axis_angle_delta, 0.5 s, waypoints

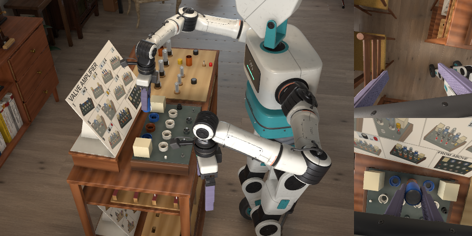R 552 -72 196, 9 -4 -99, -30 -95 1, 35. L 400 441 248, 0 0 -100, 0 -100 0, 128. Base. Camera 546 1246 1233, -7 -76 -65, -99 12 -4

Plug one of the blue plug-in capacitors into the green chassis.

right position: 1.4 6.5 -6.2; rotation: 0.36 -0.92 0.17 0.5; gripper: 2.5
left position: 0.0 0.0 0.0; rotation: -0.97 -0.21 -0.07 0.1
base: 0.0 0.0 0.0
